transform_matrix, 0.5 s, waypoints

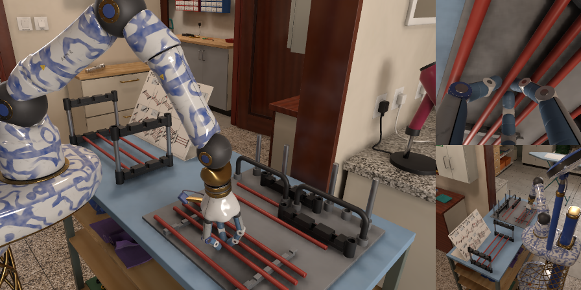R 355 -379 830, 14 0 -99, 99 1 14, 13, tips 0 -19 147, 8 6 148, -13 8 147. Base. Camera -102 -852 1366, 62 68 -40, 74 -67 2
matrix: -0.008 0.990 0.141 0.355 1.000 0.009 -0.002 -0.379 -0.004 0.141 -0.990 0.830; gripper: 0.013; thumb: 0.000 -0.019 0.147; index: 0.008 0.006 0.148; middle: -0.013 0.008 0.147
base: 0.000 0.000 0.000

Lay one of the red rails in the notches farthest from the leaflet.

matrix: -0.008 0.990 0.140 0.355 1.000 0.009 -0.003 -0.379 -0.004 0.140 -0.990 0.838; gripper: 0.000; thumb: 0.000 -0.003 0.139; index: -0.011 -0.007 0.133; middle: 0.006 -0.004 0.135
